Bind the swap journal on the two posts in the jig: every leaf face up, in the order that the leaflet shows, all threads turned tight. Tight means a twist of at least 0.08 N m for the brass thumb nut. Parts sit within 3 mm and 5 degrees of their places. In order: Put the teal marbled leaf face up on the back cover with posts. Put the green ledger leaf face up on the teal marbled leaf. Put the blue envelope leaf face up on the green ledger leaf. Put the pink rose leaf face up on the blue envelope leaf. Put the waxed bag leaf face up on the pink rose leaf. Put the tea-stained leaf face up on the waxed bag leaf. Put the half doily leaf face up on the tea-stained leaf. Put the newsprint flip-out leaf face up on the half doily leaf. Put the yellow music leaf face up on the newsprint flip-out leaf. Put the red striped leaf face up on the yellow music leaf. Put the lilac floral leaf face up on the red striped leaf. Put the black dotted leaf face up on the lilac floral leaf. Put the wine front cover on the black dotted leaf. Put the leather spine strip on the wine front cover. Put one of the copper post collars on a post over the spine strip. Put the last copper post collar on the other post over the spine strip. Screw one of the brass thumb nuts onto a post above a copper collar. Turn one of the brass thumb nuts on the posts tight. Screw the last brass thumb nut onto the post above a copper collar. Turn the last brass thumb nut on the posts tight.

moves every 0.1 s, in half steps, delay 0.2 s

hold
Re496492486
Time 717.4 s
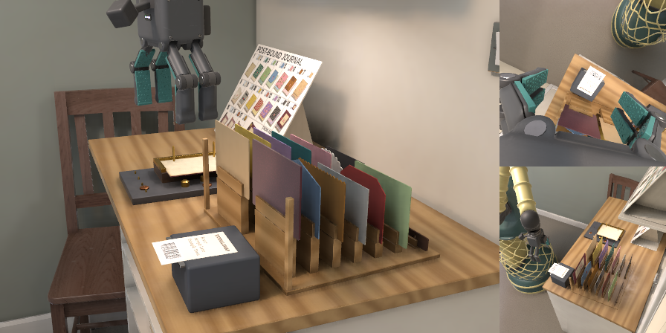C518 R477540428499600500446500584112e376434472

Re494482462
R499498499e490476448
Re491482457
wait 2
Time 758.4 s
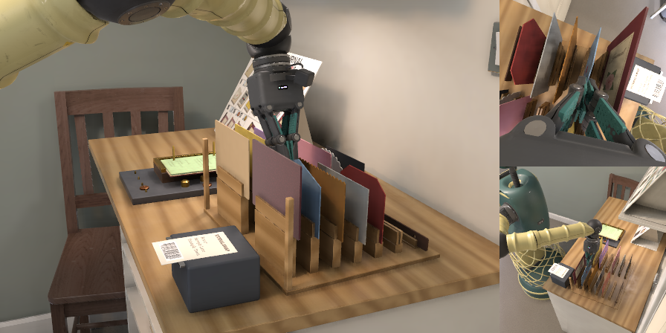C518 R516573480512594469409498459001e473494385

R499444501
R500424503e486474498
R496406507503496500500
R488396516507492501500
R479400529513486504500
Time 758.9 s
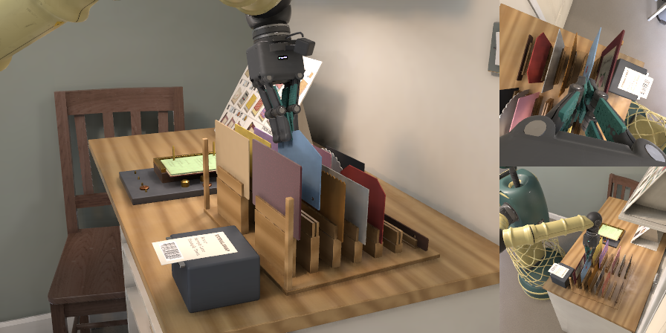C518 R516557480513594469409498458001e469487385

R467416551522476506500
R459442563527468506500e499506486
R454466572533466505500
R451486575536464502500
R450498576537462501500
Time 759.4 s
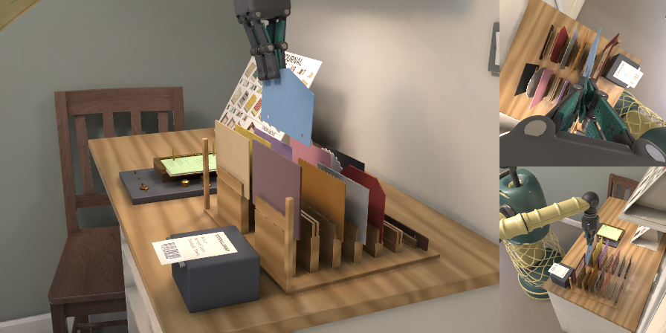C518 R508535492513599489419504441001e467484382

R450506576535462500500
R451514575537464498500e520550483
R451522575537464495500e523558483
R451528575536464492500e523560486
R450534576536464490500e525562487
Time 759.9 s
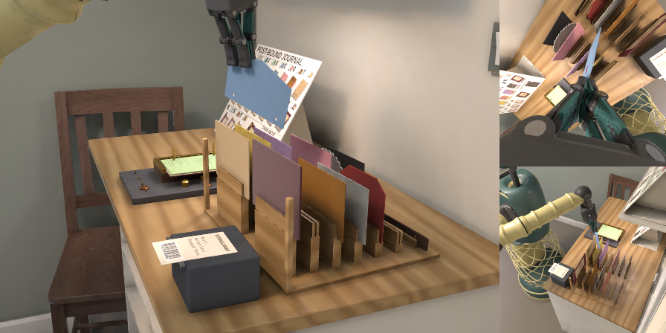C518 R495536512512596525443527422001e471494379

R449542575538466488500
R450552576537468485500
R450558576539468484500
R450564573539468481500e529582507
R451572572539472481500e529588513
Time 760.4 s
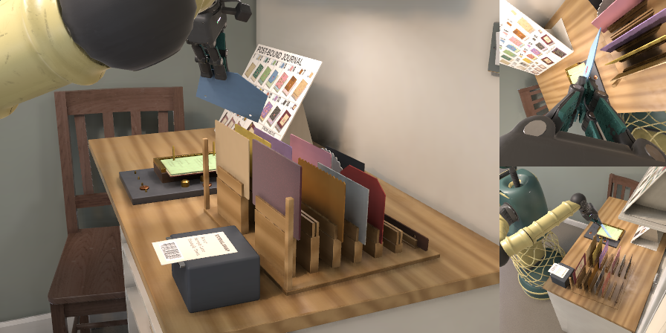C518 R482547532509581558473558423001e478509379

R451578572537474480500e529592518
R451580569536476478500e528600525
R454582563533478479500
R459584554530482481500
R468576541523486486500
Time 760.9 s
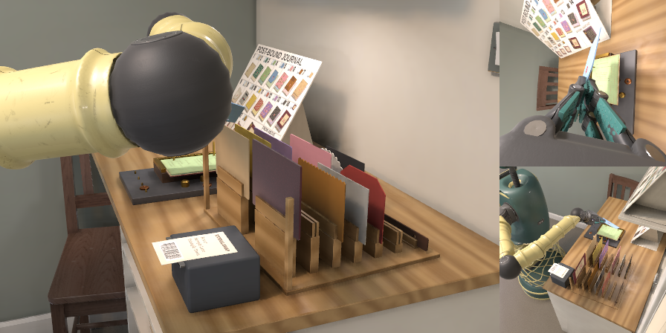C518 R468568553504555584505584445001e485533386

R480558525515492492500
R489538512508496497500
hold
R499506501
hold
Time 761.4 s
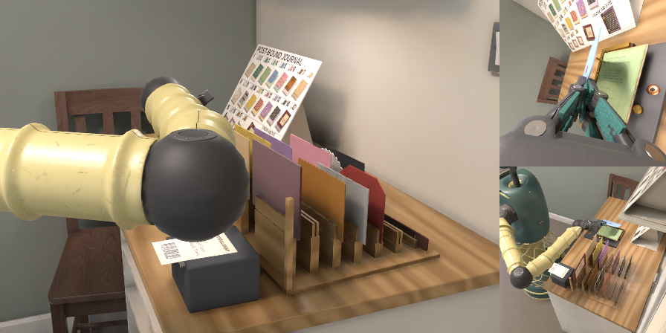C518 R463581559501543590515589457001e487552389

hold
hold
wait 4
R499516501
R499532501
R499534501
